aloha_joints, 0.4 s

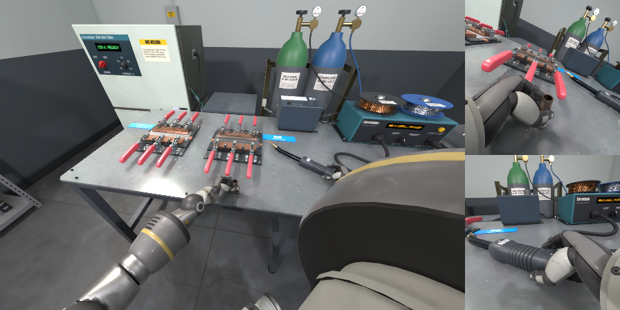R joints -35 42 37 84 6 -1 104, 344 -684 22, 75 5 -66, 29 -92 25, 34, tips 13 16 104, 18 64 105, 4 61 105, -11 58 102, -23 58 92. L joints 53 -1 -74 68 -114 16 -135, 513 -296 41, -34 -84 -43, -93 38 0, 14, tips 15 -25 104, 18 -52 106, 2 -52 105, -10 -48 102, -23 -48 92. Torso joints 232. Head -36 40. Camera 193 -50 541, 62 -45 -64, -58 -81 0
[0.931, -0.021, -1.289, 1.190, -1.991, 0.277, -2.361, 0.18, 0.015, -0.025, 0.104, 0.018, -0.052, 0.106, 0.002, -0.052, 0.105, -0.010, -0.048, 0.102, -0.023, -0.048, 0.092, -0.616, 0.738, 0.648, 1.473, 0.113, -0.011, 1.810, 0.43, 0.013, 0.016, 0.104, 0.018, 0.064, 0.105, 0.004, 0.061, 0.105, -0.011, 0.058, 0.102, -0.023, 0.058, 0.092, 0.232, -0.621, 0.699]

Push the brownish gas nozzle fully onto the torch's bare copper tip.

[0.919, -0.007, -1.201, 1.310, -2.166, 0.396, -2.209, 0.00, 0.012, -0.052, 0.093, 0.017, -0.036, 0.098, 0.004, -0.041, 0.102, -0.009, -0.043, 0.101, -0.023, -0.047, 0.092, -0.682, 0.740, 0.709, 1.561, 0.138, -0.054, 1.822, 0.24, 0.016, 0.059, 0.084, 0.017, 0.040, 0.097, 0.004, 0.046, 0.100, -0.010, 0.053, 0.100, -0.023, 0.057, 0.092, 0.232, -0.622, 0.699]
